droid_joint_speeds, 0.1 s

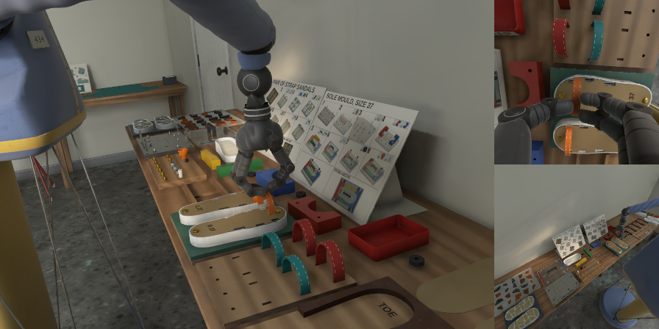R joints 95 42 -111 116 -72 -5 -33, 654 -204 90, 0 0 -100, -96 -28 0, 8, tips 0 -16 159, 15 14 160, -15 14 160. Torso joints 778. Base. Camera 590 -1138 474, 3 95 -32, 99 -6 -9

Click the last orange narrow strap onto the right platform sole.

[-0.08, -0.06, -0.01, -0.06, 0.04, -0.06, 0.00, 1.00, 0.000, 0.000, 0.000, 0.000, 0.000, 0.000, 0.000, 0.000, 0.000, -0.001, 0.000, 0.000, 0.00]
